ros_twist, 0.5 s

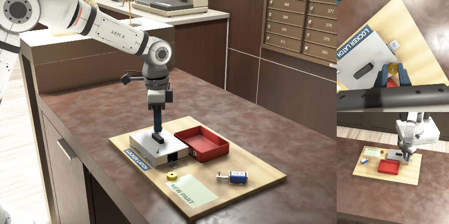R 535 -217 69, 0 0 -100, 82 58 0, 22. Camera -272 -832 560, 74 53 -40, 57 -82 -2

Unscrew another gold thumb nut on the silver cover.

twist: {linear: {x: 0.000, y: 0.000, z: 0.000}, angular: {x: -0.01, y: 0.01, z: 0.47}}
gripper: {position: 0.033}
